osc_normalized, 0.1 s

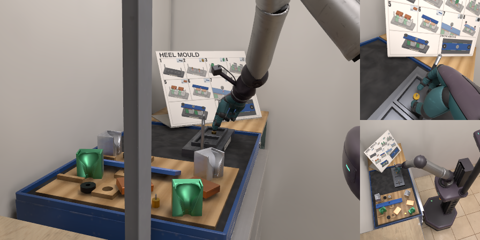R 510 -325 57, 38 13 -92, 29 -96 -1, 13, tips 15 27 124, 15 67 125, 7 43 70, -10 40 61, -22 40 56. Base. Camera 253 762 357, 32 -91 -25, -94 -34 3

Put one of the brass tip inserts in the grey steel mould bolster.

[0.003, 0.002, 0.004, -0.023, 0.084, 0.001, 0.73, 0.000, 0.000, 0.000, 0.001, 0.008, 0.000, -0.006, 0.000, 0.006, 0.002, -0.002, 0.006, 0.000, 0.000, 0.000, 0.000, 0.000, 0.000]
